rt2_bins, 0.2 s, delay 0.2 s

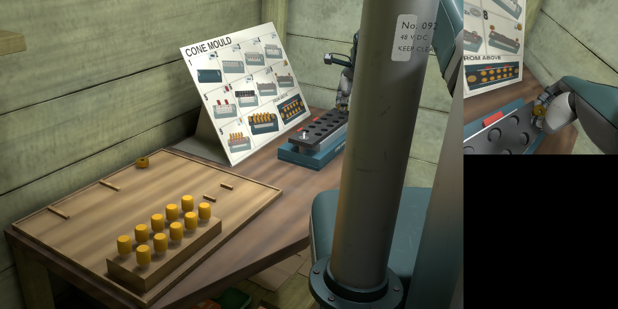R 788 76 85, 3 14 -99, 99 -11 1, 20, tips 12 30 124, 22 63 125, 4 66 125. Base. Camera -421 262 515, 89 8 -44, 10 -100 1

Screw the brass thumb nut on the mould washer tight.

0 128 128 128 129 128 127 242 129 128 128 128 128 128 128 128 128 128 128 128
